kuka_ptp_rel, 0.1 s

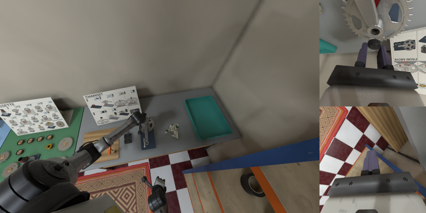R joints -11 13 -62 98 -21 -58 149, 195 33 71, 41 24 -88, 89 14 44, 0. L joints 0 27 -12 96 14 -69 32, 464 360 154, 41 12 -91, -28 96 0, 27. Torso joints 633. Base. Head 35 57. Camera 217 40 949, 44 31 -84, 58 -81 0

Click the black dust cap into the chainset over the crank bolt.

L: PTP_REL {A1 0.03, A2 -0.26, A3 -0.15, A4 -0.92, A5 -0.22, A6 0.85, A7 -0.10}
L: GRIP(0.0)
